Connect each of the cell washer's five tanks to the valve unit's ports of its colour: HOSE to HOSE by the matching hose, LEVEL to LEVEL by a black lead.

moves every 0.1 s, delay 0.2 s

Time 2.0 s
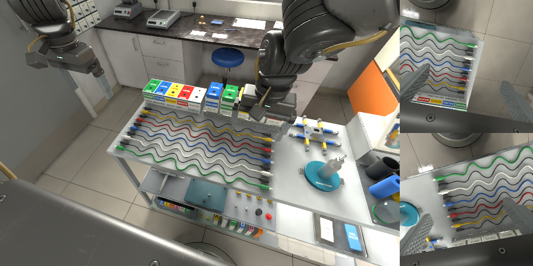C551 R535593325500600500405500532110e570486283 L421580352500600500405500532110e382492306

hold
B500500505
B500500517
B500500534
R498500500 L498500499 B500500551
B500500563
R497499500 L497500499 B500500570
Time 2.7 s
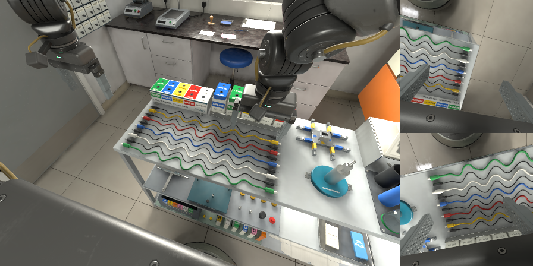C551 R535593325500600500405500532110e569486283 L421580352500600500405500532110e382492306

L498500499 B500500573
B500500571
R501500499 B500500565
B500500554
B500500539
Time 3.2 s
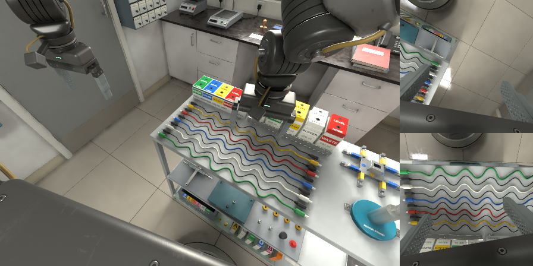C551 R535593325500600500405500532110e570486283 L421580352500600500405500532110e382492305

L502500500 B500500523
R503500500 L503499501 B503500502
L504499501 B511500481
B522499460
R504502502 L505501504 B531498447
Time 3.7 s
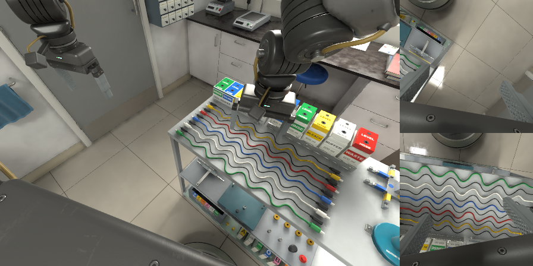C551 R535593325500600500405500532110e570486284 L421580352501600500405500532110e382492305

B535498442
R503502502 B532499449
B522499464
B510500482
R496496494 L496497493
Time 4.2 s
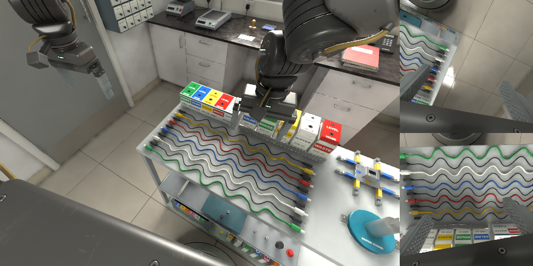C552 R535594324500600499405500532110e568486281 L421581352500600499405500532110e380491301

L495498494
hold
hold
hold
hold
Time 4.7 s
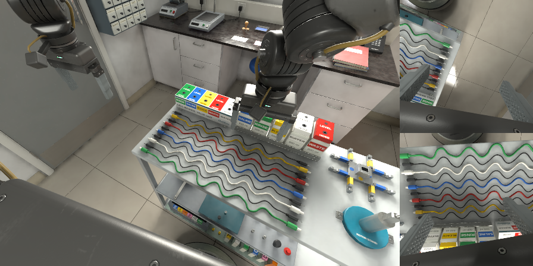C551 R536593325500600500405500532110e571486283 L421580352500600500405500532110e383492306

R499499498
hold
hold
hold
R503500498500503500460 L490492501508506495460
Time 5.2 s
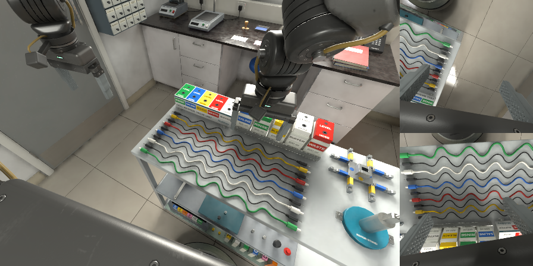C551 R535593325500600500405500532110e570486283 L421580352500600500405500532110e383492306

R505500495501506500460 L479484500516511490460
R505499492501508500460 L476483498521515487460
R503498491501507499460 L480487497520516488460
R504500493501507499460 L486490499519517489460e450565469
R508502496501508499460 L494493502518519490460e459570478
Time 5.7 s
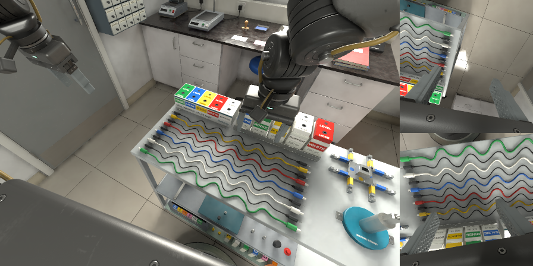C551 R537593323500600501408500540074e573486283 L414575352516596521413504548063e363504291

R509502495501509500460 L505499503517521492468e471565488
R508500493501510500470 L512503503516523495500e483548493
R508500490501510499500 L518505502517525497500e489533491
R511501488501513499500 L528506503520532500500e493524495
R514502486502517498500e514500497 L538509504523539503500e497522505
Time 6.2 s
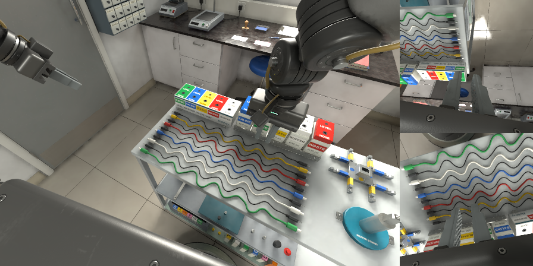C551 R540593320502600503416500553016e575484280 L416574353539584537436496577016e349532283

R516503485503520498500e519503499 L546511504524543507500e503533525
R516504485502520498500e517503499 L546512503523542510500e512554546
R516505485502519498500e511501497 L542512501521540513500e521558557
R515505485502519497500 L536512500520537515500e525543555
R514506484502519496500 L531511499519535516500e523517543
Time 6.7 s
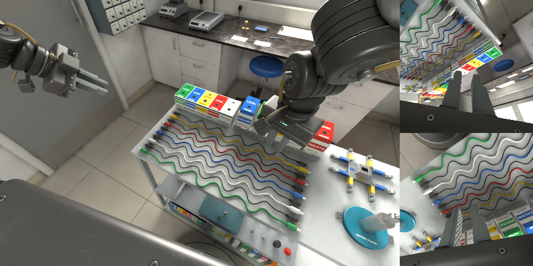C551 R546595313505600505433500574016e581485279 L433579354554576536490463593016e350544291

R515506483502520496500 L526511496517533517500e521505534
R515507483502520496500 L520513495515531517500e518498528
R515508484502519496500 L515514496513530517500e516492524
R515510485501519496500e498501502 L510515497513530518500e514485519
R515511485501519495500e499505505 L507515497513531519500e513480517
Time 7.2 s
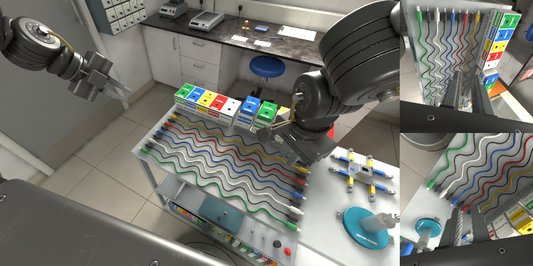C551 R553598306513599506460500592016e583484278 L446585353551581528550445567016e360555311

R515513484501519495500e502511509 L504517496513532520500e513477515
R514513484501519494500e504515513 L502517495512533521500e515475516
R515515484501519494500 L499518496511536523500e517472516
R514517485500519493500 L497518497511537524500e520472517
R514519485500518493500 L496518498510540525500e523470518
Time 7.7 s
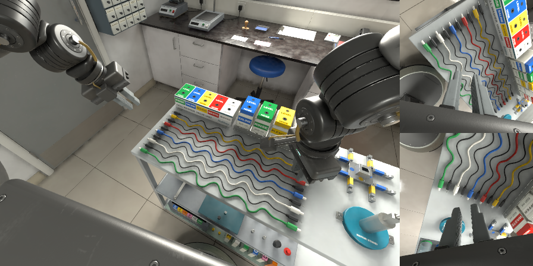C551 R561604298523597501494500600016e583489283 L449593351534591522592462512016e369543321

R512521486499518493500e494523520 L496517498509542525500e527470519
R512523487499516492500e499530523 L497516500507543526500e531469520
R511524488499515492500e498532524 L498515501505544526500e536465519
R510526489498514492500e497534522 L497515502502543526500e540460518
R508526490498513493500e498536522 L495514502500542526500e546457515
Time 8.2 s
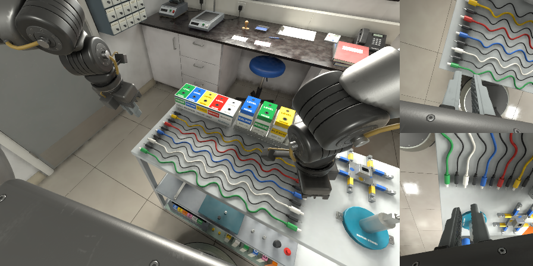C551 R567613292533594493520500598016e581497290 L447601351512597521588500452016e379532328

R507526491497511493500e496536520 L492514502499539526500e552457513
R506525492498510493500 L490513504497538527500e556463513
R506525494497508493500 L490513505495536527500e556478515
R504523495498507494500e494533514 L491514506493535527500e560486515
R503521496497505494500e499535512 L494518506492535527500e564496517
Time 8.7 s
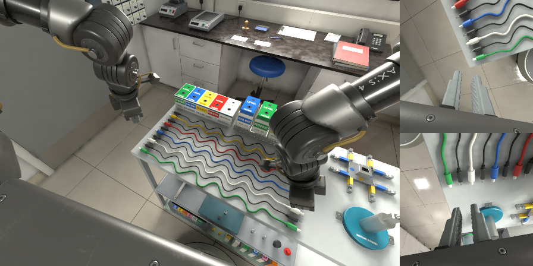C551 R570627287542589481540500592016e578516301 L443608353480596521526526407016e406511337

R502520497498505495500e499532510 L498522507490535527500e567507518
R502518498498504496500e496525508 L506532505488535526500
R502515499498503496500 L511543504488532523500
R501513499 L510551501491523516500
R500511499499501497500 L506552500495513509500
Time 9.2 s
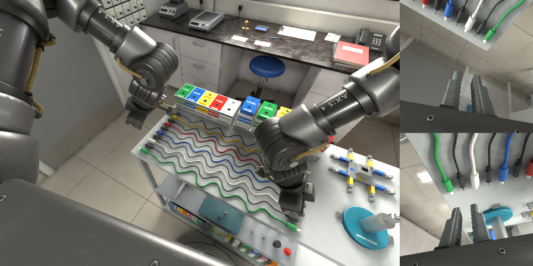C551 R571636286548584474547500588016e576530306 L444621355454585526463508407016e437518345

R500508499499501498500 L501544500498505504500
R499506499499501498500 L500532500
L500517499
L501506499
hold
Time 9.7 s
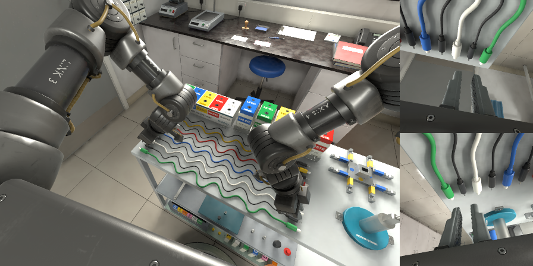C551 R572640285550582472548500588016e574535307 L445640355449582527452499412016e448536349

hold
R500500500
R500505499 L499504499500501500500
R500513498500499500500 L498512498
R501521497500498500500 L498521498
R501525498 L499525499
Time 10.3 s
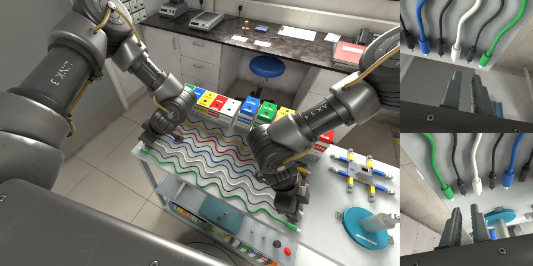C551 R572641285550582472548500588016e574537307 L445641355450582528451500413016e448537350

R500525500 L500525500
R500521500 L500520500
R500514500 L500514500
hold
hold
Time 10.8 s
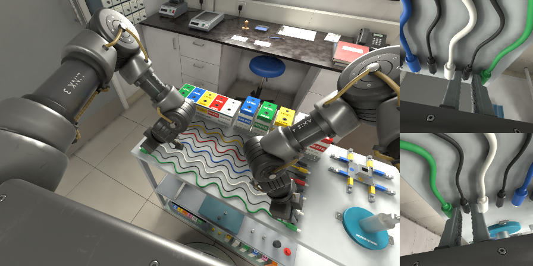C551 R572652285551582473547500588016e572547308 L445652355450582528451500413016e449546350

R500501500
hold
R500501500500500500484 L500500500500500500484
hold
hold
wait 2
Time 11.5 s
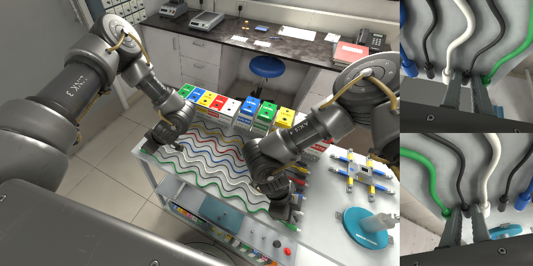C551 R572652285551582473547500588012e572547308 L445652355450582528451500413011e449547351

hold
R499486502503501506500 L503485501497499494500
R499470506507503513500 L506469503493498488500e461459498
R500453513511506520500e567443477 L511453507490494480500e435445493
R501448518513509523500e584447463 L516448510488491476500e421457488
R503446525515512524500 L521446516488488473500e420468483
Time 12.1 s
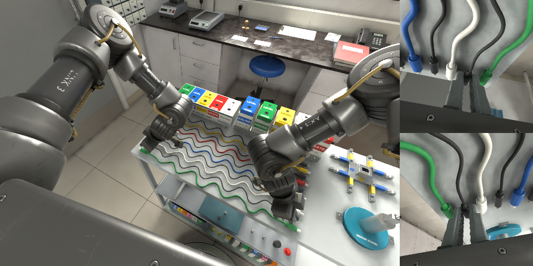C551 R572645286542588477549500587011e585535304 L446645355457588523452500412011e437534349

R505449530516514524500 L523449520489487473500
R506453533517515522500 L524453523491486473500
R508455535518515521500 L526454525492485473500
R509457537519516520500 L527457527494484473500
R511458541520517519500 L529458531495483473500
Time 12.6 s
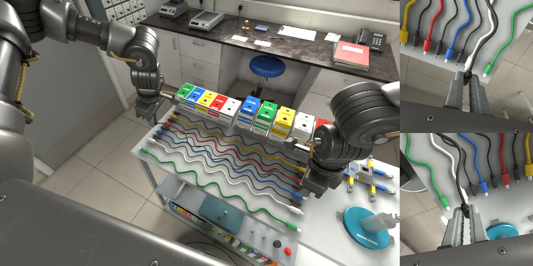C551 R573623298506600495564500577011e616518284 L455623363492600503469500405011e411524343

R514461547521518517500e538503453 L531461537497482473500
R518464553521518515500e530506461 L535464544498482474500
R522468560521519514500e522511472 L538469551500481475500
R526472565521520512500e517516482 L541472557501480476500
R530479568519520509500e510518495 L542479561503480479500
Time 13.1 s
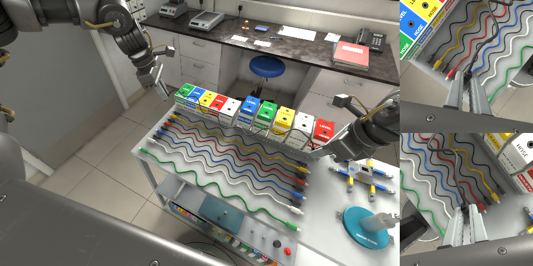C551 R580602321479592533584500554011e639518258 L472602381539592500500500400011e399527340

R532484570518520507500e503515505 L542485565504480481500
R532491571516519505500 L542492566505481484500
R532495572514519503500 L542496567505481486500
R530499573513518502500 L544500566506481488500
R524501572513518501500e480517537 L546504562506482489500
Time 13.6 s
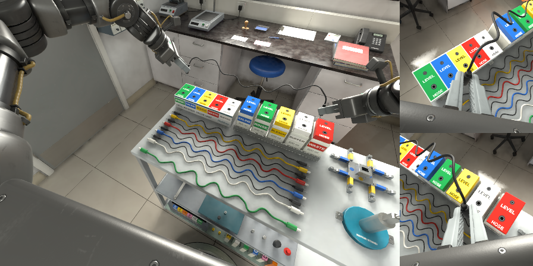C551 R593593350482577562596500527011e640524259 L489593408562576517528499404011e407533345

R507506567512515501500e474517541 L548514546506484491500
R486511557510512500500 L546525526505487492500
R466519531507507500500 L532541496504492495500
R456526503505503499500 L514550474503497496500
R461530481503501499500 L497552463503499497500
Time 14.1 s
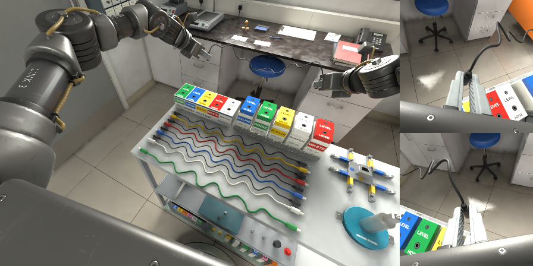C551 R599595384500562579600501500011e628534279 L512599432567562542553499415011e430549351

R472530474503500500500 L490546465502500497500
R487526480 L491537476
R494524488 L495529487500501499500
R498515496 L499518495
L499508499
